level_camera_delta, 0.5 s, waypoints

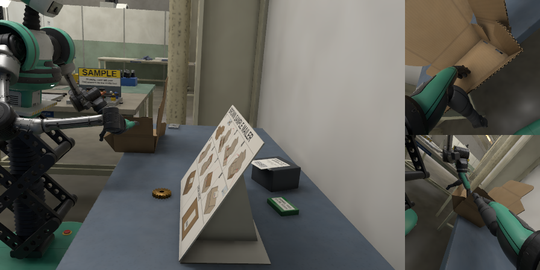R -283 358 1167, 0 90 44, -2 -44 90, 27, tips 55 104 74, 26 141 100, 5 151 105, -17 142 101, -40 123 85. L -361 421 1414, 3 100 0, -100 3 5, 96, tips 15 21 118, 21 -115 119, 4 -113 121, -12 -116 116, -28 -112 97. Base. Camera 1232, 1 26 97, 100 -6 0

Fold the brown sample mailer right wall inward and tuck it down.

R500500500500500500503t500500500i500503496m500506490r500503496l500500500 L500501500500500502500t500501499i500499500m500498499r500500500l500499499 B500500500
